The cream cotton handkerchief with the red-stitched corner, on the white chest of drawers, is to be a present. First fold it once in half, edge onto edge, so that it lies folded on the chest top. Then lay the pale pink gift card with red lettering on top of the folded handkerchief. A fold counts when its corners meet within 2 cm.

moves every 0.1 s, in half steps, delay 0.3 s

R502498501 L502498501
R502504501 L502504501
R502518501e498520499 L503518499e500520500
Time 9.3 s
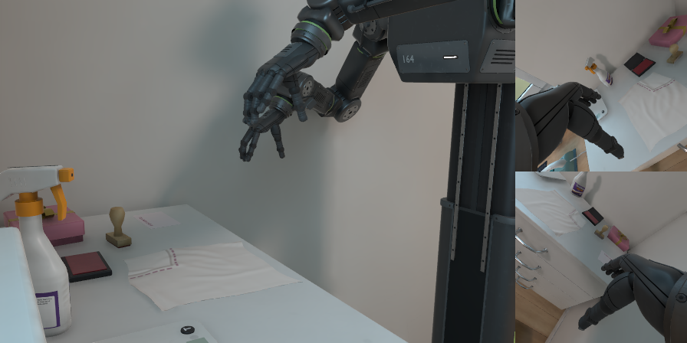C511 R507547549500600500412500453080t513490603i518589604m503590605r489590602l476588586e566517624 L509514442500600500588500548081t513510603i518411604m503410605r489410602l476412586e594459413

R503538499e499538497 L504536500e500538500
R503554499e501552498 L504552500e500552500
R503560499e504554497 L502560501e497556501
R502556501e503552499 L502558501e497554501
R504548502e498550499 L502550501e499552502
R502534501e493548501 L503536499e500546500
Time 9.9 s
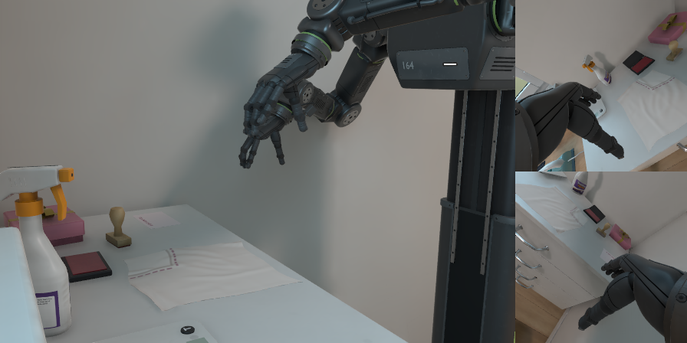C511 R507552549500600500412500453080t513490603i518589604m503590605r489590602l476588586e566522623 L509519442500600500588500548081t513510603i518411604m503410605r489410602l476412586e594464413

Re493532501
R503506499
hold
hold
L504500502
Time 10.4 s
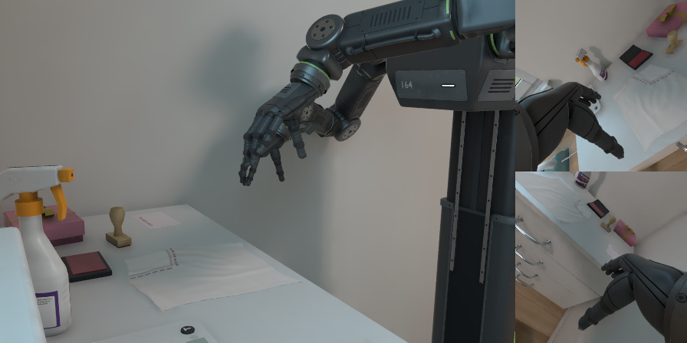C511 R507562549500600500412500453080t513490603i518589604m503590605r489590602l476588586e566532623 L509530442500600500588500548081t513510603i518411604m503410605r489410602l476412586e594475413

R502500501 L504502506504498500500
L504506518516494499500e500502500
L507512535532488498500e500500500
Re501498498 L512516553550480498500e500498500
Re501502498 L514516572567470495500e500498500
Re499506497 L516512589583458490500e501500498
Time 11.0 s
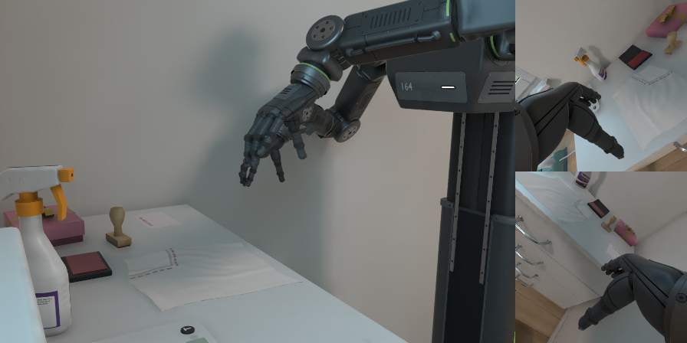C511 R507562549500600500412500453080t513490603i518589604m503590605r489590602l476588586e566532623 L509530443500600503587498549081t513510603i518411604m503410605r489410602l476412586e594475413

Re499508497 L515502599599446485500e501500498
L512488606614432478500e503500499
Re495500502 L504470605624418470500e504500497
Re493498501 L495454596635406458500e504500497
Re495502502 L481440578643394446500e504502497
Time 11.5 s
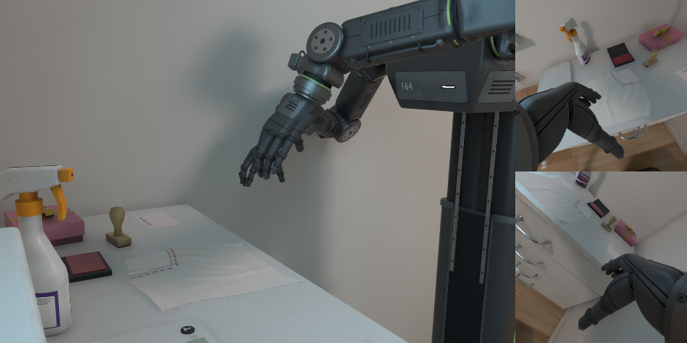C511 R507562549500600500412500453080t513490603i518589604m503590605r489590602l476588586e566533623 L512533461498586551573466560081t513510603i518411604m503410605r489410602l476412586e594475413

Re497500501 L466432550649384434500e504502497
L453434519653374422500e505502498
Re498500499 L443446485656370412500e504504497
L440466454657366404500e505502498
L444492428656366401500
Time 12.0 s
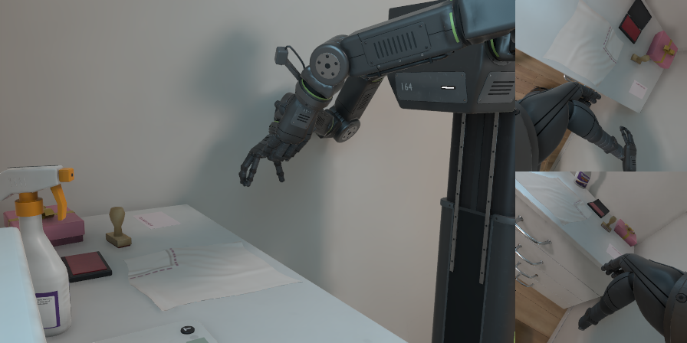C511 R507562549500600500412500453080t513490603i518589604m503590605r489590602l476588586e566533624 L508521481457514589515404522081t513510603i518411604m503410605r489410602l476412586e595474413

L458520410655366401500
L474546400651366403500
L494566399645366407500
L516582405633368412500
L536588415621372419500
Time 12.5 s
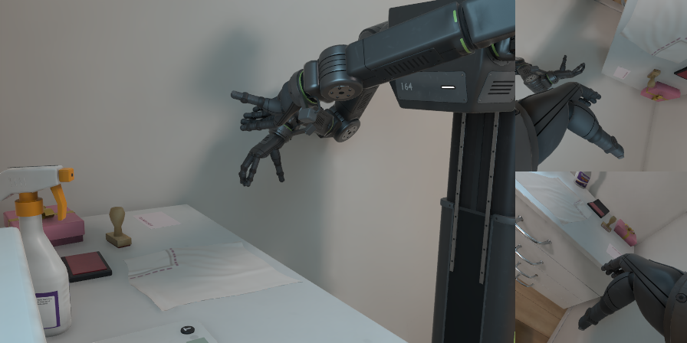C511 R507562549500600500412500453080t513490603i518589604m503590605r489590602l476588586e566532624 L493515469401505509490450414081t513510603i518411604m503410605r489410602l476412586e596474412

L551590429608378427500e505502498
L562584444596386434500e503498499
L565574459579396441500e500498500
Re501496498 L563562471563408449500e500496500
L559550480550422458500e500498500
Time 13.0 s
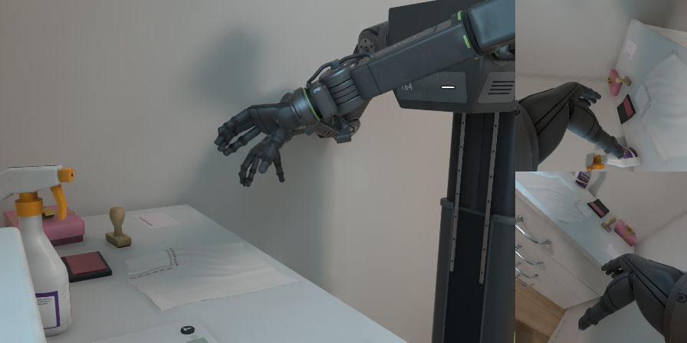C511 R507562549500600500412500453080t513490603i518589604m503590605r489590602l476588586e566532624 L498534448447579469571521433081t513510603i518411604m503410605r489410602l476412586e597475412

Re501502498 L548538488537440467500e499498502
L537526494526456475500e500498500
L523514498514474485500e500498500
hold
hold
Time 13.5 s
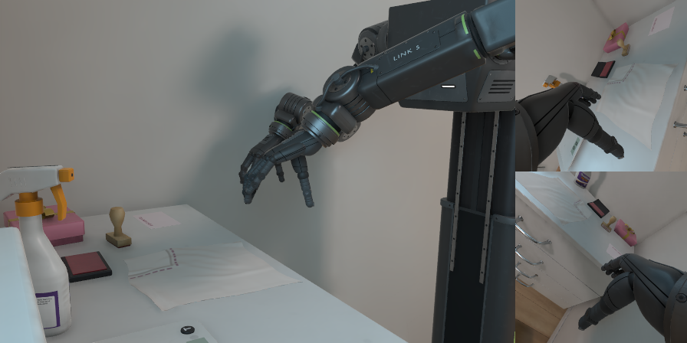C511 R507562549500600500412500453080t513490603i518589604m503590605r489590602l476588586e566532623 L512548442495600494600505501081t513510603i518411604m503410605r489410602l476412586e598475412

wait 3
L503498499
hold
L504498500
hold
hold
